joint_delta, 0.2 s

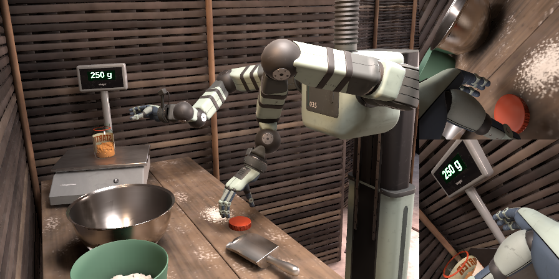R joints 76 69 75 103 -56 80 -36, 582 -482 247, 97 -19 -16, -19 -98 2, 81, tips 13 -20 98, 18 98 99, 4 99 100, -11 99 97. L joints 110 -11 52 116 69 27 43, 410 10 52, 0 1 -100, -99 -12 0, 81, tips 13 7 104, 17 -86 105, 4 -90 105, -11 -85 102. Torso joints 761. Camera 846 921 525, -36 -90 -26, -92 38 -5

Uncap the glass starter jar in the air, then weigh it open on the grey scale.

R506500492502492501495500t501500500i500500500m500500500r500500500 L580542540558504448496499t500500501i500500500m500505500r500500500
